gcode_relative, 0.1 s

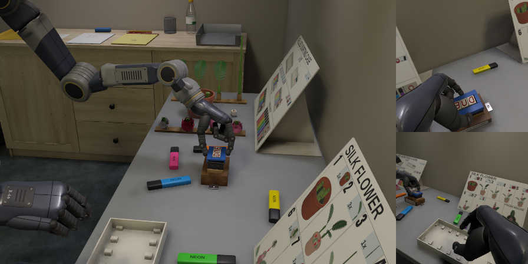R 436 -270 142, 22 50 -84, 95 8 29, 18, tips 15 24 124, 15 70 126, 7 44 74, -10 40 66, -22 39 60. L 651 121 75, 7 -37 -93, -100 -4 -6, 27, tips 15 -18 124, 15 -74 125, 6 -45 63, -10 -43 56, -22 -42 51. Base. Camera 717 -769 558, -12 89 -43, 99 13 0

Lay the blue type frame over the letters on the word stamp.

T1 G91 G1 X0.0 Y0.0 Z0.0 A0.0 B0.0 C0.0 S17.7
T2 G91 G1 X0.0 Y0.0 Z0.0 A0.0 B0.0 C0.0 S11.8
